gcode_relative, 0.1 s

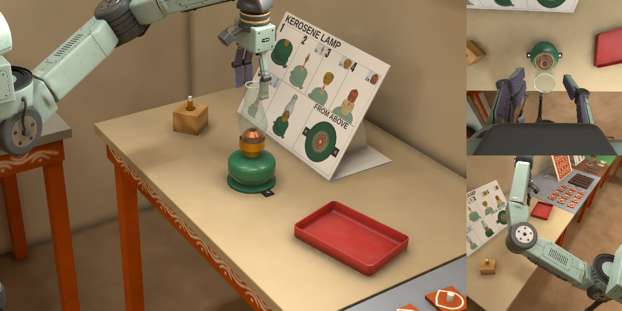R 724 -185 245, 0 0 -100, 0 -100 0, 70. Camera -151 -1477 959, 47 73 -50, 85 -53 1

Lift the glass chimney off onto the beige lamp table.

G91 G1 X0.2 Y-0.2 Z-4.5
